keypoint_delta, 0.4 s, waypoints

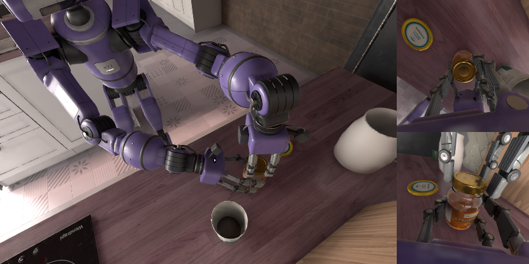R 112 571 277, 96 27 -11, -12 0 -99, 70. L 117 497 279, 0 100 0, -2 0 -100, 54. Camera 616, -9 77 63, 99 11 0

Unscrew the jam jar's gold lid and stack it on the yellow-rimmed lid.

R499500500500500489502500510 L498502498549500531451500469
